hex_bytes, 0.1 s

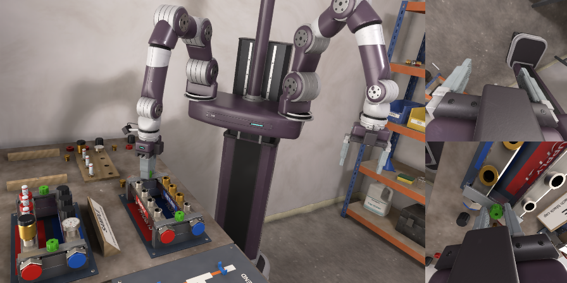R -166 508 966, 0 100 0, -26 0 -97, 33. L 482 373 879, 0 100 0, -94 0 35, 94. Base. Camera 600, 4 36 93, 100 -10 0

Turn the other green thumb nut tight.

8067FD8057EA8057D3CD7800800800800800800000800800800
